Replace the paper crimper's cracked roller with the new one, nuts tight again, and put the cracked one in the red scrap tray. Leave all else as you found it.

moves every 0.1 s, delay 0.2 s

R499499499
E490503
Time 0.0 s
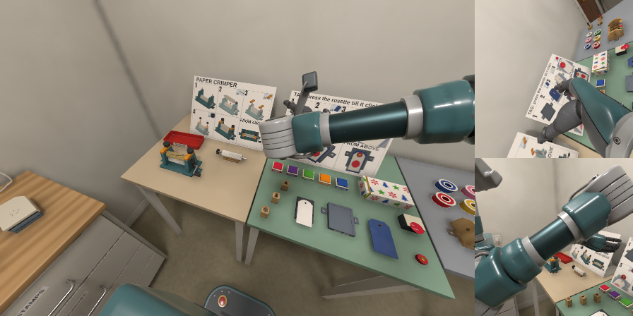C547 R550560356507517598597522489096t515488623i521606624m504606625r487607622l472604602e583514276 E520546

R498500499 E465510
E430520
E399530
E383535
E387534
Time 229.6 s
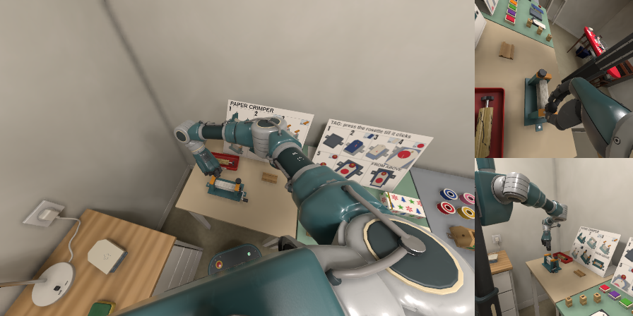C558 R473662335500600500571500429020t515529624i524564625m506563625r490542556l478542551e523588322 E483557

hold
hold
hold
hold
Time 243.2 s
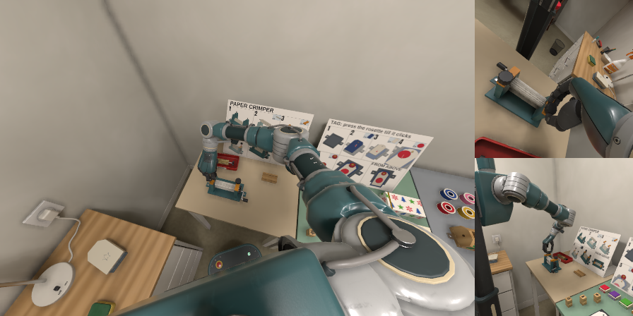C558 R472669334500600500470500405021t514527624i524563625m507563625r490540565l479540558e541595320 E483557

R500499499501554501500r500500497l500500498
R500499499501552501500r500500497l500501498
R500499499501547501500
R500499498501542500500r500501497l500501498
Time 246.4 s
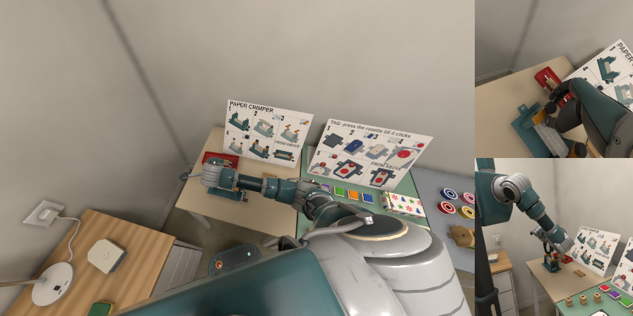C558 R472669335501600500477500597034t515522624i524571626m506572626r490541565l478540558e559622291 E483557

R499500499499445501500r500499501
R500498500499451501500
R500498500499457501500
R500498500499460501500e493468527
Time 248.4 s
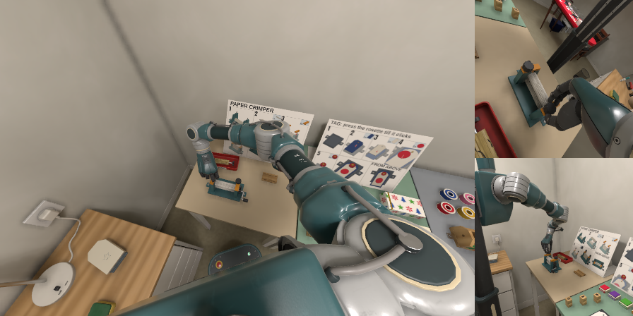C558 R472669334500600500531500405023t515525625i524563626m507563626r490540566l478539559e526590321 E483557

R500500500501548500500t502513497i499494498m500496497r500500497l501500497e540506501
R500500499500555500500t502513497i499493498m499494497r500500497
R500499499500556500500t503513497i499492498m499493497r500500497l501500497
R501499498500556500500t503514497m499492497r500500497e555506492
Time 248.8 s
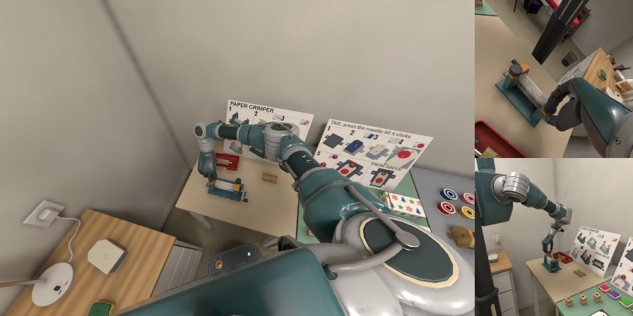C558 R472669335500600500493500400020t514527624i524562625m507563625r490540564l479539558e535592321 E483557

R500499498501556501500r500500497l501501498
R501499498501556501500r500500497l500500498
R501499498500553501500t504514496l500500498
R501500498500547501500i498491497r500501497l500500498
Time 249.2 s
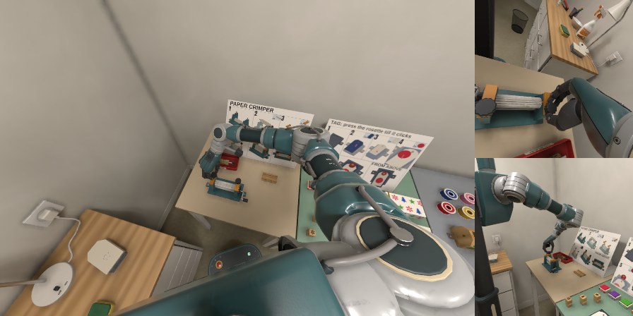C558 R472669335501600500426501433020t513528624i524562626m506562625r490540561l480539555e556594318 E483557

R500500498500541500500
R500499497500538500500
R500500497500538500500t504513497r499501499l500501499
R500500497501538501500
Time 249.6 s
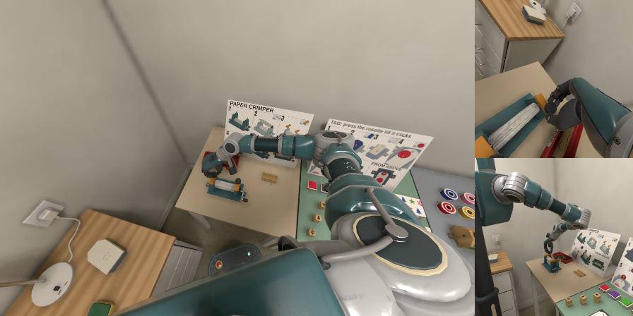C558 R472669335501600500400501493019t514528624i524563626m506563626r491541558l479539552e569594314 E483557

R499499496501541500500
R499499497501547500500r500502499l500501499
R499499497501554500500
R499499497501557500500
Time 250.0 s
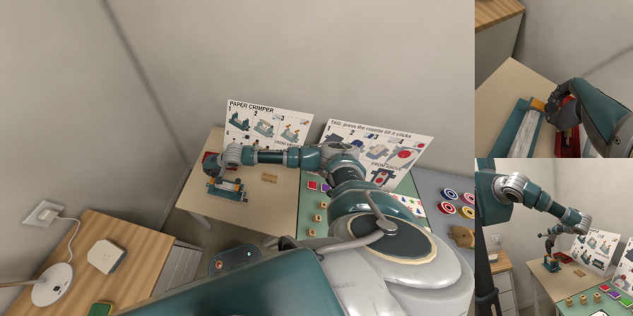C558 R472669335500600500410500544019t514529624i524563626m506563626r490541557l479540551e572601307 E483557

R499499497501557500500
R499499498501557500500e455533477
R499499498501556499500
R498499498501556499500
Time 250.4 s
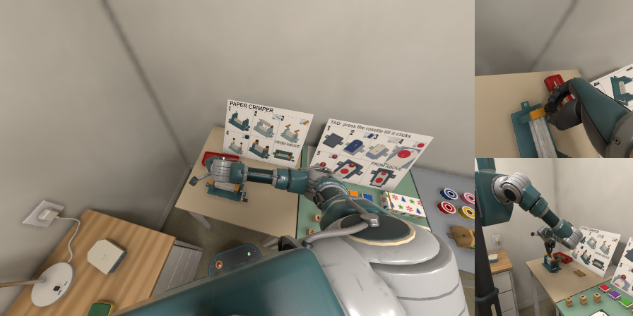C558 R472669335500600499465500594019t515528624i524563626m506562626r490543556l478541551e563618295 E483557

R498498497501548499500t501508498i499494498m500496498e450515486
R499498497501529499500t500502500i500499500m500499500
R499498498500511499500t500499500i500501500m500501500
Rt501498500i500501500m500501500
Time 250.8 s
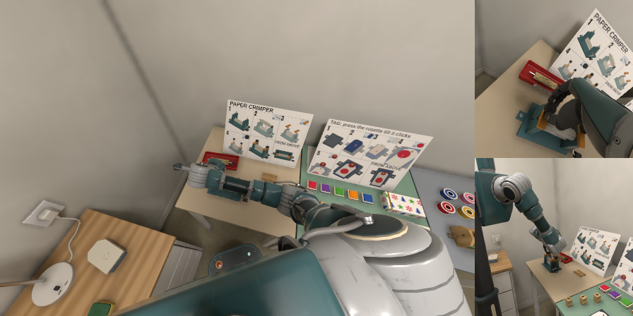C558 R472669335499600500537500593020t515528624i524563626m506562625r490543556l478541551e544627288 E483557

R499499498t501498500i500502500m500502500
Rt500497500i500502500m500502500
Rt500495499i499507499m500507499r500498502l500499501
Rt500497500r500499504l500498505
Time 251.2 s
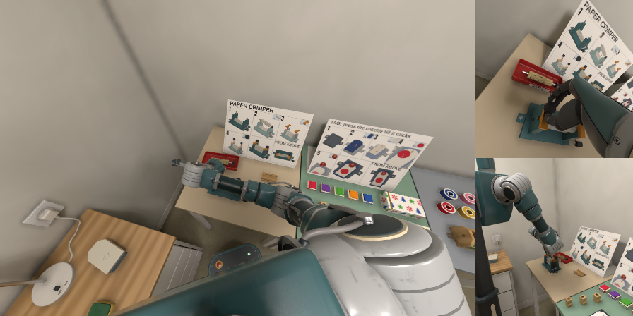C558 R472669335500600500546500589024t515526625i524566626m506565626r490543556l478541551e541627288 E483557

Ri500504500r500497505l500499504
R499500499500499500500i500501500r500499506l500501504
R499500499500483500500i500499500m501500500l501500504
R499500499500461500500r500501503l501499504
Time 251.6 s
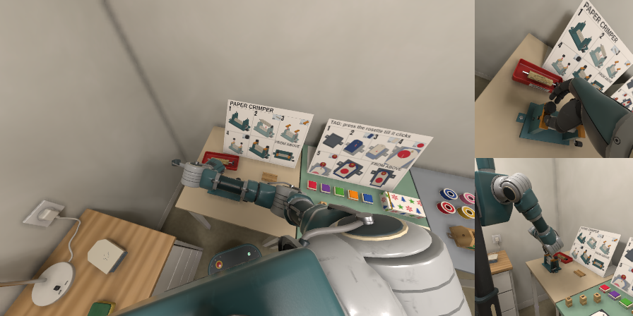C558 R472669335500600500546500589035t515522624i523572625m506571625r490541559l478540554e541627288 E483557

R501499499500447500500r500500502e554481518
R501499499500443500500r500500502
R500499499500443500500
R499500498500443501500e544464524
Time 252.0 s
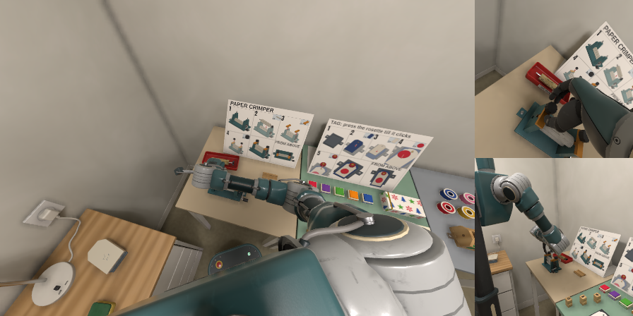C558 R472669335501600500514500599035t515522625i524572625m507571625r490541564l479539559e553624292 E483557

R499499498499442501500
R500499498499443501500
R500498499499449501500
R500499499499456501500
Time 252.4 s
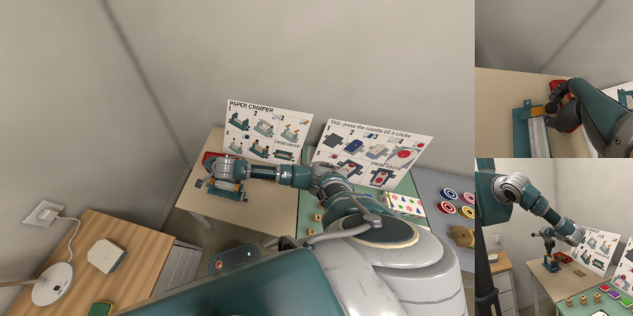C558 R472669335501600501440500580034t515522625i524572625m507571625r490541566l479539559e569610301 E483557

R500499500499461501500
R500499500500462501500
R499499500500462500500
R499499499500461500500
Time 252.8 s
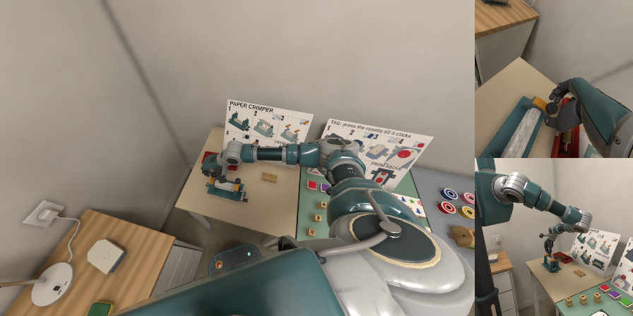C558 R472669335501600500402501518034t515522625i524572625m507571625r490541566l479539559e571596312 E483557

R499499498499457500500
R499498498499451500500
R498499498499446500500
R498499499500444500500
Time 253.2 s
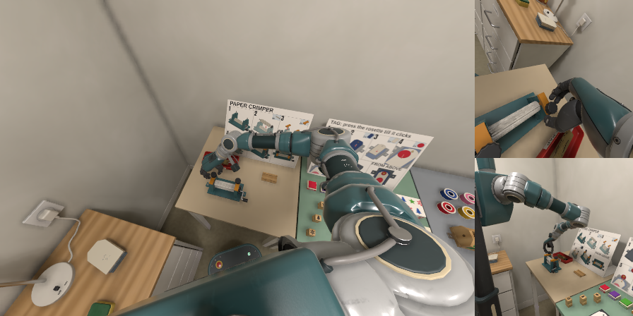C558 R472669335501600501407501464034t515522625i524572625m507571625r490541566l479539559e564592317 E483557

R499500498500443500500e443495510
R500499499500443499500t500502500i500499500m500499500
R500499499500442499500t500506500i500495500m500495500
R500499498500443499500
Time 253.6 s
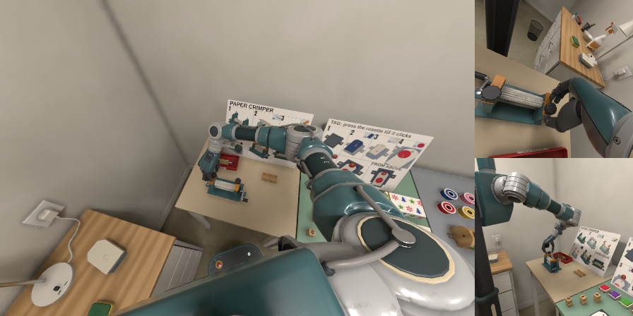C558 R472669334499600500457500410034t515522625i524572625m507571625r490541566l479539559e545593321 E483557

R500499499500459498500t500505500i500495500m500495500
Rt499500499i500495500m500495500
R501500499501499499500t499500499i500495500m500495500
R501500499501506500500i500499500m500495500e502498502
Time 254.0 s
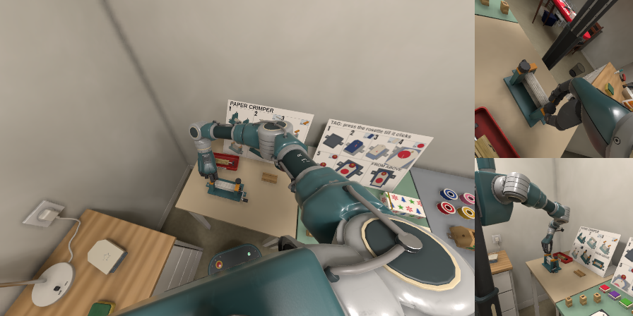C558 R472669334499600499527499404026t516526625i524566625m507566625r490541566l479539559e527590321 E483557

R500500499501520500500t500506499i500499499m500499499
R500500499501538499500t501512498i499497499m499498499r500500498l500500499
R501500499500552500500t502516496i499493498m499495497r500500497l501500497
R501500499500556500500t503515496r500500497e552507497
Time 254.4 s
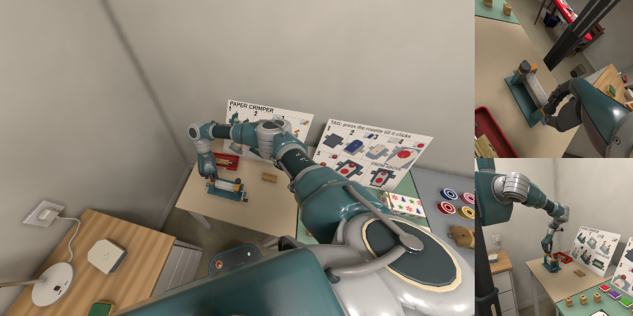C558 R472669335499600500519500402023t515525624i524564625m507563626r490541566l479539559e528590322 E483557

R501500498500556500500i499493498m500493497r500500497l501501497
R500499498500556500500r500500497
R500499498500556501500t504513497i499493498r500500497l500500498e552502489
R500500498501555501500r500500497l500500498
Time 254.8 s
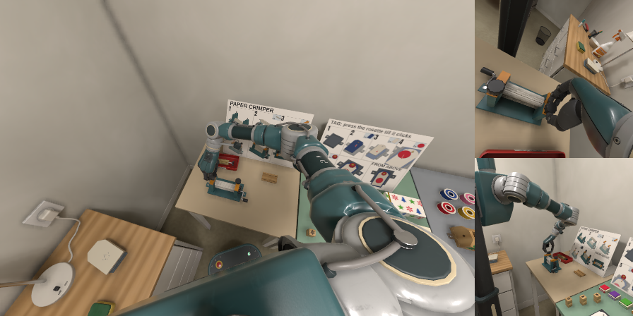C558 R472669335501600500449500414020t514528624i524563625m506564625r490540562l479539556e547593320 E483557

R500500498501551500500
R500499497500545501500r500501497l500501498e528501488
R500500497500540501500e522512483
R500500497500539501500
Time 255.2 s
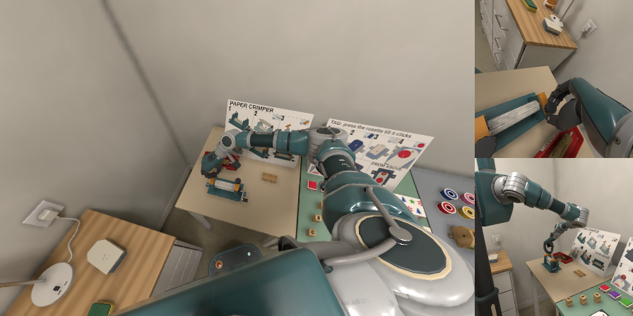C558 R472669335501600500404501471020t514528624i524563625m506564625r490540559l479540553e565592317 E483557

R500499497501539500500t504513497r499501499l500501499
R499499497501539500500
R499500497501544500500
R499499497501551500500i498492498r500501499
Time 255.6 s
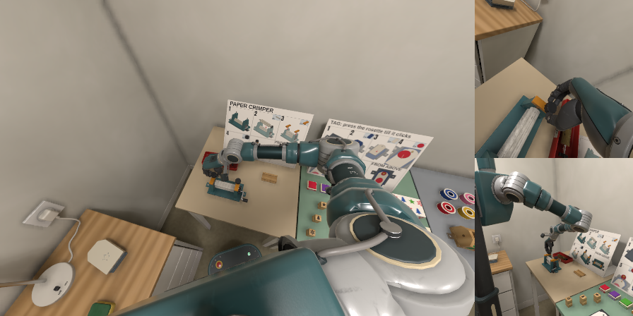C558 R472669335501600500403501525020t515529624i524564625m506564625r490541557l479541552e572598310 E483557

R499499497501556500500
R498499498501557500500
R498499498501557500500
R498499498501556500500e452530478
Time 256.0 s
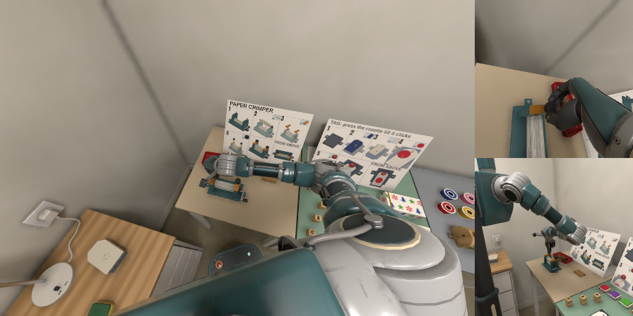C558 R472669335501600500432501574020t516529624i524564626m506564625r490542556l478542551e568613298 E483557

R499499498501556500500
R499499498501554499500t502511498i499493498m500493498
R499499498501539499500t501505499i500497499m500497499
R499499498501519499500t499500500i500501500m500501500e479503497
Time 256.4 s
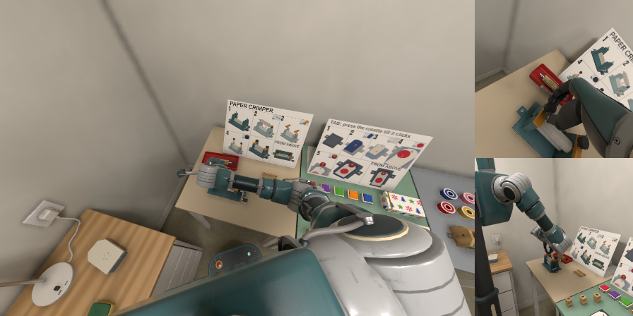C558 R472669335499600499512501599020t516528624i523564626m506563625r490543556l478542551e551625289 E483557

R499499498t500499500i500501500m500501500
Rt501498500i500502500m500501500
Rt501498500i500502500m500502500
Rt500496500i499505500m500505500r500500501
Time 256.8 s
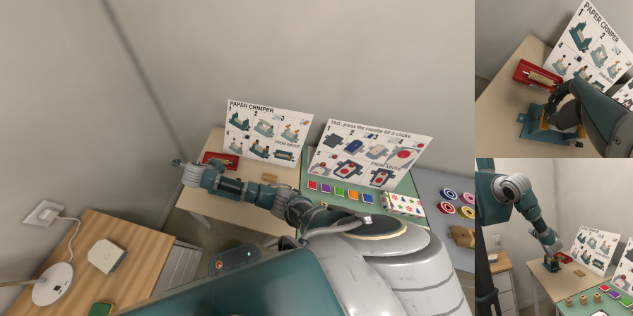C558 R473669335500600500546500589023t515527625i524566626m506565626r490543556l478542551e541628287 E483557

Ri500505500m500505500r500497503l500499504
R500499499500501500500r500498506l500499503
Ri500501500r500499504l501498506
R500500499500492500500r500500503l501499504
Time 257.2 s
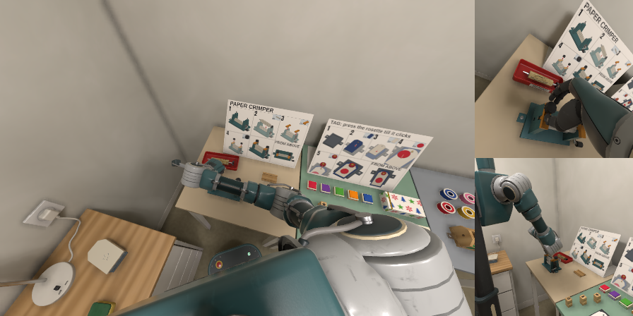C558 R472669335500600500546500589032t515524625i523571626m506570626r490541557l478541552e540628287 E483557

R499500499500471500500r500500502l501499504
R500500499500453500500r500500502l500500502e549485516
R501499499500444500500r500500502
R500499499500442500500r500500502l500500501
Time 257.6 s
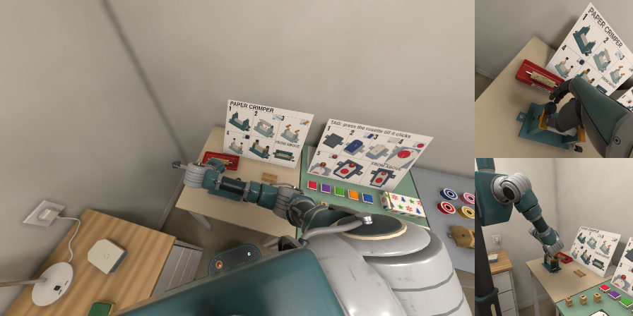C558 R472669335500600500539500592034t515523625i523572626m506571626r490540562l479539558e545627288 E483557

R499499498500442500500r500500502e547467524
R498499498500443501500
R499499499499443501500
R500499499499446501500
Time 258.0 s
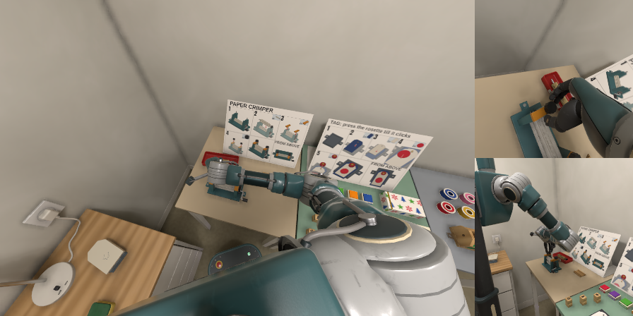C558 R472669335501600500456500590034t515523625i523572626m506571626r490540565l479539560e564617296 E483557

R500498500500453501500
R499498500500459501500
R499498500499461501500
R499498500499462500500e485475522
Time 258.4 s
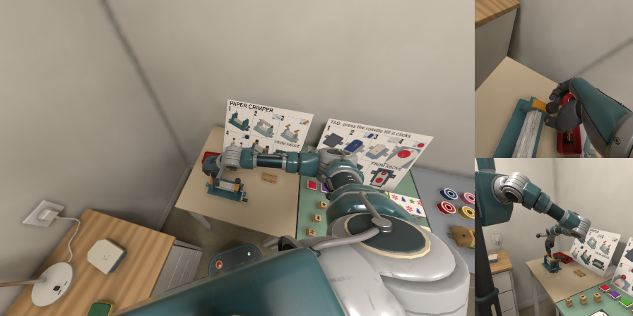C558 R472669335501600500410501544034t515523625i523572626m506571626r490540566l479539560e572601307 E483557

R499499500500462500500
R499499500500460500500
R498499498499454500500
R498498498499448500500
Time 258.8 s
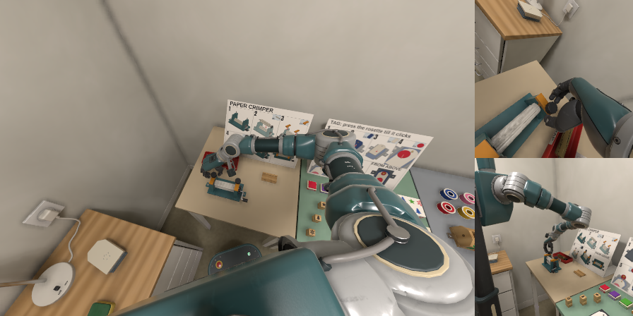C558 R472669335501600500400501491034t515523625i523572626m506571626r490540566l479539560e567592316 E483557

R498498499499444500500
R499499499499442500500e443496512
R499499499500442500500
R499499499500442499500t500504500i500495500m500496500
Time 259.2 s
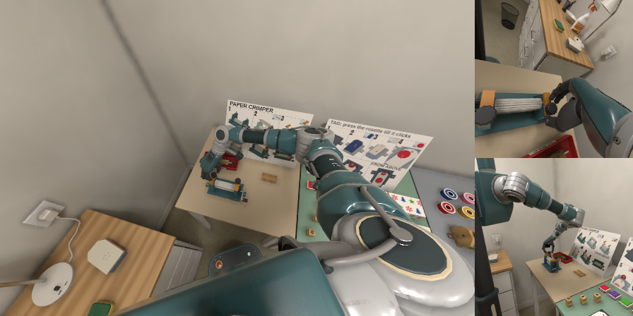C558 R472669335500600500433500426034t515523625i523572626m506571626r490540566l479539560e553594319 E483557

R500499499501442499500t500505500i501493500m500494500
R500499499501448499500t500505500i500493500m500494500e452490500
R500499499501468499500t499500500i500493500m500494500
R500499499500489498500i500493500m500494500
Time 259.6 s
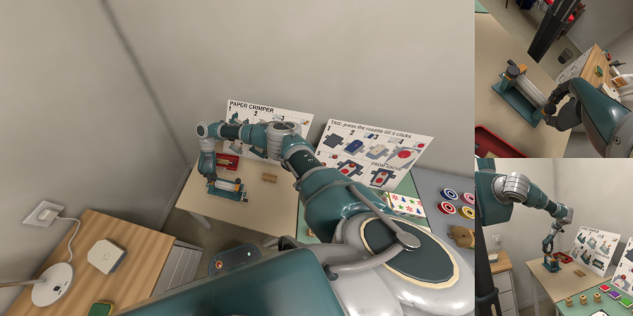C558 R472669334499600500507500400028t516525625i524567626m506568626r490540566l479539560e532591321 E483557

R501500499500502499500i500498499m500494499
R500500499501510499500t500506499i499496499m500498499
R500500500501528499500t501513497i499495498m500497498r500500498l500500498
R500500500501545500500t502518496i499492498m499494497r500500497l501500497
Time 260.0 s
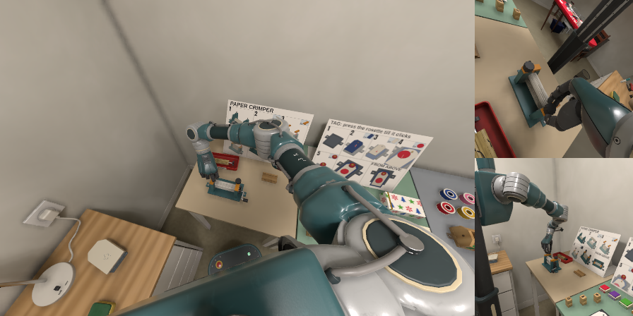C558 R472669334500600499533499406023t515524625i524562627m506562626r490540566l479539560e525589322 E483557

R500500499500555500500t502512497i499494498m499495498r500500497e549508499
R500499499500557500500t502512497i499493498m500494497r500500497l501501497
R500499499500557500500t503514496i499492497m500493497r500500497
R500499499501556501500t503515496m500492497r500500497l500500498e555503490
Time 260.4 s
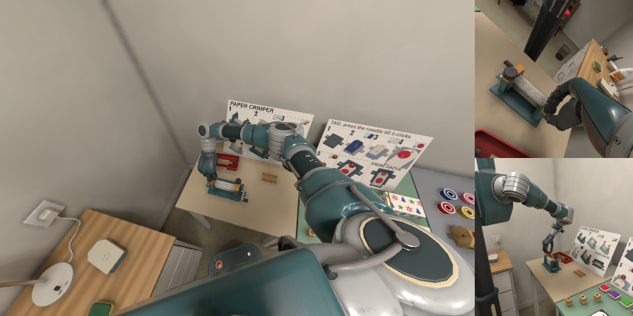C558 R472669334500600500481500402020t514527624i524562626m506563626r490540563l479539557e538592321 E483557

R501499499501555501500r500500497l500500498
R501499498501554500500l500500498
R501499498501550500500t504514496i498491497r500501498l500501498
R500499498501544501500e527500490
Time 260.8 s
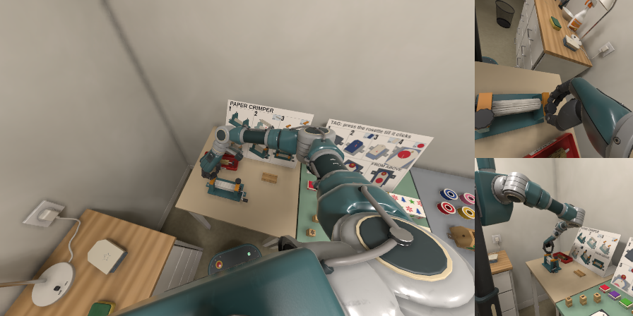C558 R472669335500600500418500443020t514528624i525562626m507563626r490540559l479540554e559593318 E483557

R500499497500541501500e521513484
R500499497500540501500r500501499l500501499
R500499497500539500500
R500499496501541500500
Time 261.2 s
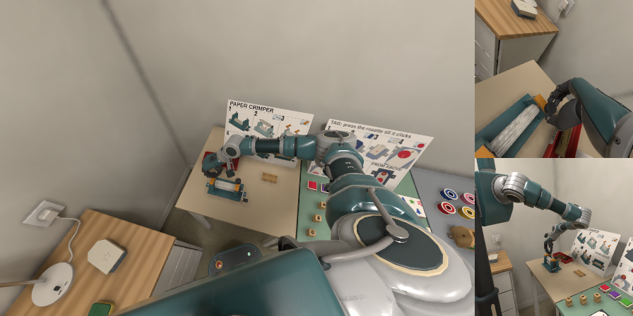C558 R472669335501600500400501503020t515528624i524562626m507563626r490541557l479541552e570594313 E483557

R499499497501548500500m499491496r499501499
R499499497501554500500
R499499497501557500500
R499499497501557500500
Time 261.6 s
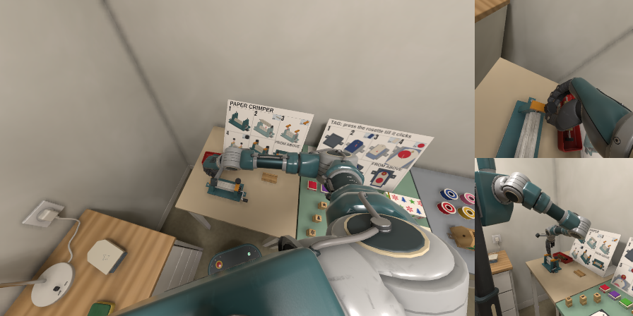C558 R472669335500600500419500558020t515528624i524563626m506564626r490542556l478542551e572606303 E483557

R499499497501557500500e454533477
R499498498501557499500
R499498498501556499500
R498498497501548499500t501508498i499494498m500495498e449514485
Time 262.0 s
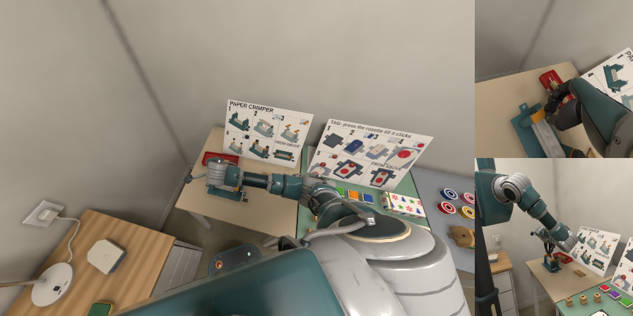C558 R472669335499600500483500599020t516528624i525563626m506563625r490542556l478542551e559621292 E483557

R498498497501529499500t500502500i500499500m500499500
R499498498500512499500t500499500i500501500m500501500
Rt500499500i500501500m500501500
R499499498t500498500i500502500m500502500
